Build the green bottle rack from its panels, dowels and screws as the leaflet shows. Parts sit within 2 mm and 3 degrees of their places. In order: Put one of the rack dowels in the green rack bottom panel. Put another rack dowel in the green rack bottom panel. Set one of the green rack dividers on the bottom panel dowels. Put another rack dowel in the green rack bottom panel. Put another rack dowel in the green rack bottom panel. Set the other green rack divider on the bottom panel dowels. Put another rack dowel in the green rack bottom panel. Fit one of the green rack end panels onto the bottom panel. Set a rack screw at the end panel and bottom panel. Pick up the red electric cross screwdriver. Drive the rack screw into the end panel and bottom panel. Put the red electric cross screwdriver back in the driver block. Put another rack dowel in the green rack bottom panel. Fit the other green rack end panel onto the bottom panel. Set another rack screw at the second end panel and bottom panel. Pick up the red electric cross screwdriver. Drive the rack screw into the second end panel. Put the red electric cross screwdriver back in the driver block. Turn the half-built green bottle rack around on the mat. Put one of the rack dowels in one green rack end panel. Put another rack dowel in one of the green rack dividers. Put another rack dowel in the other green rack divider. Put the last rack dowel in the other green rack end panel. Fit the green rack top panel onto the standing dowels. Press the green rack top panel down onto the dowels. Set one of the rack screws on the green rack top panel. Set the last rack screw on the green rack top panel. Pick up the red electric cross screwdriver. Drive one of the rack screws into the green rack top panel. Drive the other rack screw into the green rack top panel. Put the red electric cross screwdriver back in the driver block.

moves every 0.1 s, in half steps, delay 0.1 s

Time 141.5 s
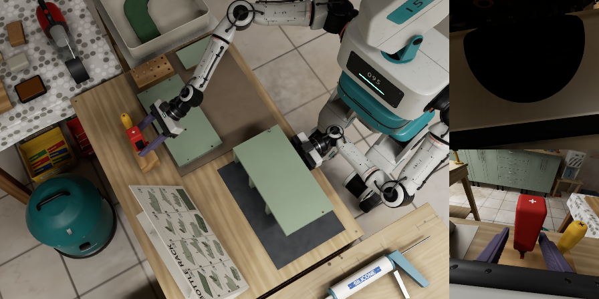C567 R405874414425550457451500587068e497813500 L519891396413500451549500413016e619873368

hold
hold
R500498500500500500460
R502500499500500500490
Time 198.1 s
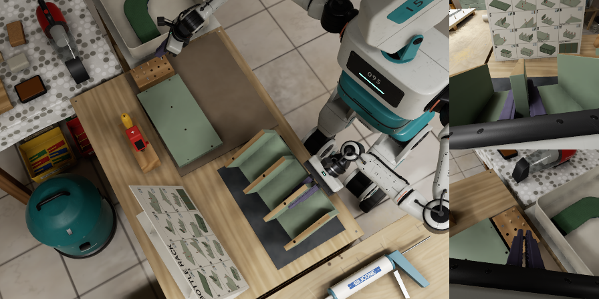C567 R422873506443582510518500598006e515817551 L532875362432559457442491581016e630829338

R609478424499476498500 L500468527545478476500e465476510
R611478423499476498500 L499478519531486486500e483484505
R611476423499476498500 L498484509e500498500
R611478423499474498500 L501488502506498505500e511502495
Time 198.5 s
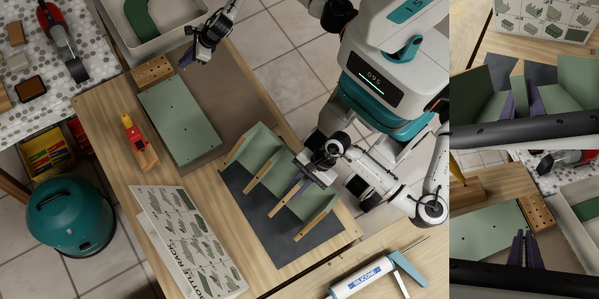C567 R445868489442582500500500600006e519817556 L533871368454584472427483566016e622824340

R611478423499474498500 L501490502e509498495
R607478424499476498500 Le509500495
R602480428501478498500
R585482441499482498500
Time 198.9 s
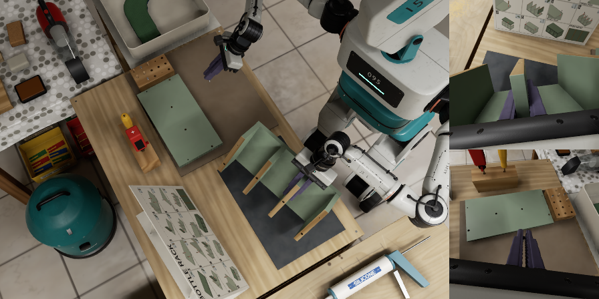C567 R469863473443581489481500598006e518816555 L533871367454585472427482566016e622824340

R561488459499486498500
R535494477499492498500
R514498492
R503500497500498500500
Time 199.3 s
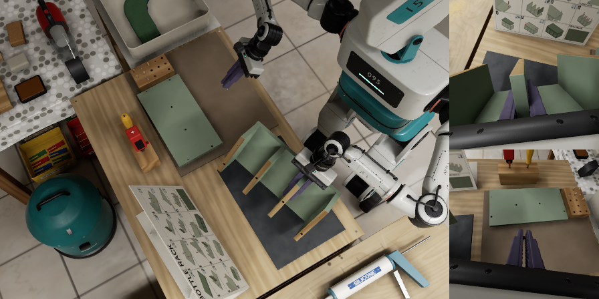C567 R483860464445582484471500596006e513815549 L532871367454584472427482566016e622824340

hold
hold
L502490508511488503500
L501486512522470504500
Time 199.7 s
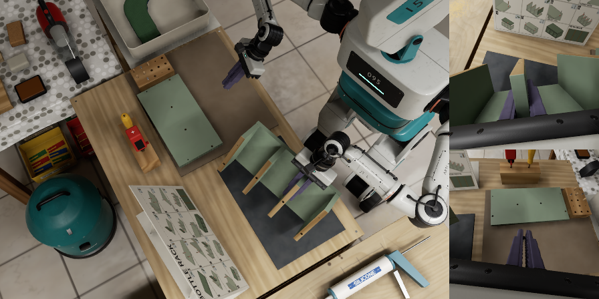C567 R483860463445582483471500596006e513815549 L532871367454584472427482566016e622824340

L499482519532454503500
L501482523538442503500
L501482523540434507500
L498482521539430511500
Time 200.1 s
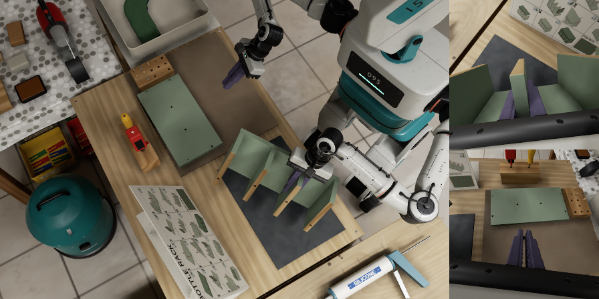C567 R483860463445582483471500596006e513815549 L533869371465590476409474533016e615825344

L498484521536430514500e493516506
L496486520530430516500e495518506
L496488520527430519500e497520505
L495490518525428520500e494522508
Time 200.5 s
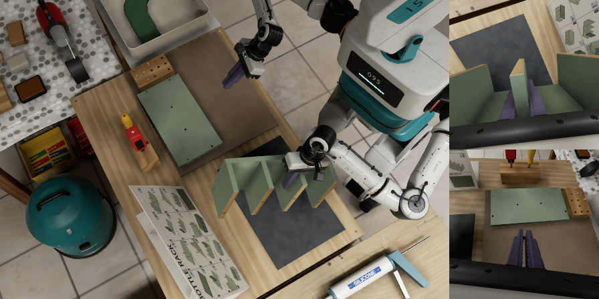C567 R483860463445582483471500596006e513815549 L532868375471594482409467474016e611828347

L497492518523428520500e496524507
L495494518523430522500e502516501
L493496519523432527500e507504496
L492498517519432530500e508514498
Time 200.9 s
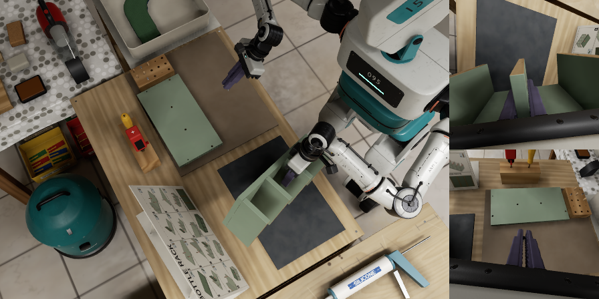C567 R483860463445582483471500596006e513815549 L531868379469594483443468425016e609832349

L492504517517432535500e511536501
L491508519516436541500e511548507
L489514518512444548500e519556507
L486516517506450557500
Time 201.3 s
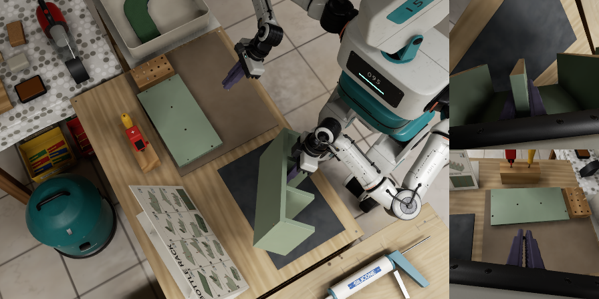C567 R483860463445582483471500596006e513815549 L529871382456587478497474403016e611840350

R509498489500496500500 L484518515500462565500e535582519
R522500470500488500500 L484516515493472569500e544586520
R538500447500480500500 L487518512487482569500e546572522
R555500425500472500500 L486518510483488568500e546562522
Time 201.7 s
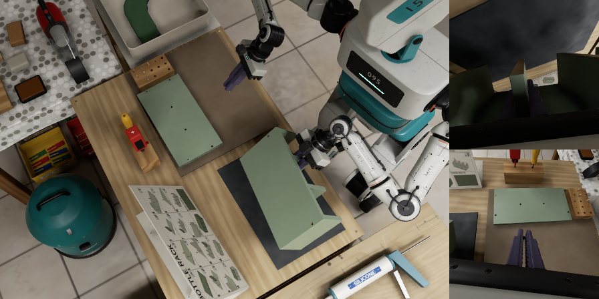C567 R485860460446582481467500594006e511814547 L526877386430560463538487408016e618857354

R567500409498466501500e462482434 L488522510480494565500e541556525
R574500399498460501500 L492530509476496561500e529552533
R580500391499456498500 L497536509477498551500e515544537
R583500388499456498500 L498534509483500528500e505526530
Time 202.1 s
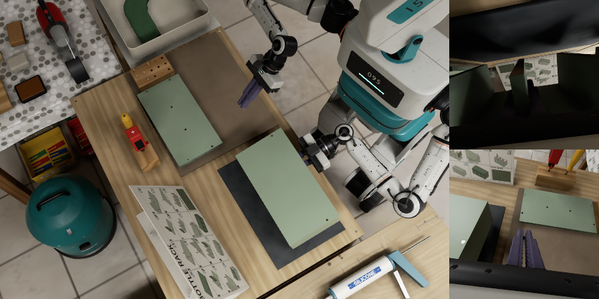C567 R499860441452582468444500583006e503811532 L523885388413514452548500412016e627871361

R583500388498456501500 L499524502490500509500e500510515
R584500390498456501500 L500508500e499502504
R582500390498456499500
R582500390498456499500
